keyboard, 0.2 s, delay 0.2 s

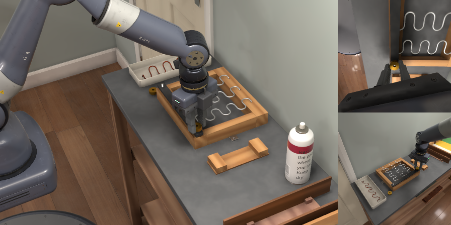R 5 917 1075, 1 100 0, 74 0 67, 25. Camera 985, -4 63 78, 100 7 0

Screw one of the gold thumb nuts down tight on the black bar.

> w1 e16 x12
